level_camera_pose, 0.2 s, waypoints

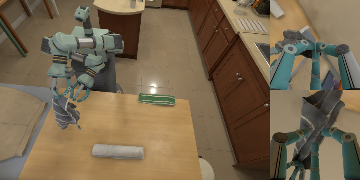R -285 712 428, -45 41 -80, 87 -3 -50, 33, tips 0 -25 147, 22 12 146, -21 12 147. L -311 585 360, -6 66 -75, -5 -75 -66, 1, tips 0 9 144, 8 -2 143, -8 -2 144. Base. Camera 1848, 6 82 58, 100 -7 0
R429678357455541420587497450033t500500500i500500500m500500500 L422646340494566425495425434001t500500500i500500500m500500500 B500500500

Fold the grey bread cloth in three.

R428679354456541420587497450034i500500501 L422646340494566425495425434016t500482489i475513481m525512480
